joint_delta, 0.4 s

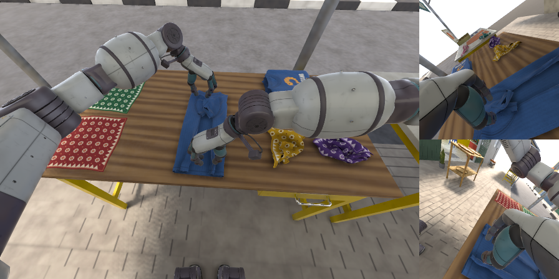R joints 107 47 -103 131 74 -43 -1, 459 7 892, -1 0 -100, 6 100 0, 30, tips 22 33 153, 30 83 154, 6 83 154. L joints 92 29 -67 74 97 -73 -57, 800 37 900, 0 1 -100, 6 100 1, 30, tips 21 -33 153, 30 -83 154, 6 -83 154. Torso joints 460. Base. Head 0 56. Camera 197 0 1407, 56 0 -83, 0 -100 0

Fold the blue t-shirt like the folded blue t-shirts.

R498516510487489499529502t500498500i500502500m500502500 L496511503510487521539503t500502500i500497500m500498500 B500500500 E499500
